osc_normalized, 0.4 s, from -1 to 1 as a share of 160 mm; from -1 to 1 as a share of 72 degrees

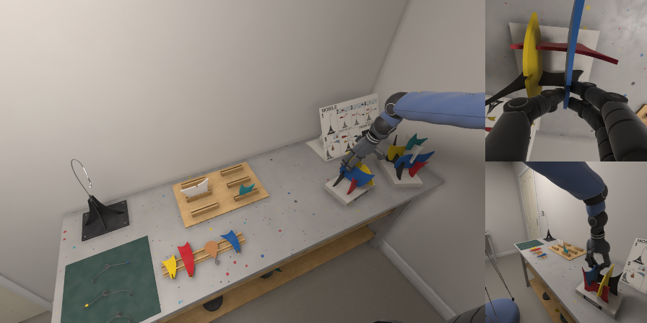R 767 -711 160, 21 10 -97, -33 95 3, 0, tips 0 -11 176, 15 11 177, -15 11 177. Base. Head -15 43. Camera 136 -33 924, 70 -18 -69, -26 -97 -1

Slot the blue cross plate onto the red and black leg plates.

[-0.001, -0.002, -0.062, 0.000, 0.000, 0.000, 1.00, 0.000, 0.000, 0.000, 0.000, 0.000, 0.000, 0.000, 0.000, 0.000, 0.000, 0.000, 0.000, 0.000, 0.000]
